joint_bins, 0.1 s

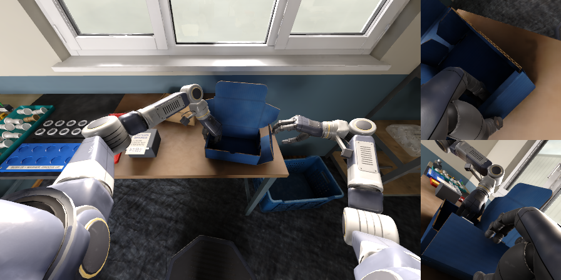R joints 40 51 -35 56 104 -95 -81, 550 -194 118, 9 63 -77, 11 77 63, 51, tips 15 14 124, 24 80 125, 6 80 125, -10 40 66, -22 39 60. L joints 24 74 -81 58 99 -80 -73, 547 92 31, 3 15 -99, 22 96 16, 4, tips 16 -35 124, 20 -55 124, 7 -53 123, -10 -44 55, -22 -42 51. Torso joints 499. Base. Head 10 50. Camera 109 13 576, 63 11 -77, 17 -99 0

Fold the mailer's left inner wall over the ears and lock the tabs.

127 125 129 126 130 129 124 136 128 128 128 128 128 128 128 128 128 128 128 128 128 128 128 128 128 128 128 128 128 128 1 127 129 128 128 128 128 128 128 128 128 128 128 128 128 128 128 128 128 128 128 128
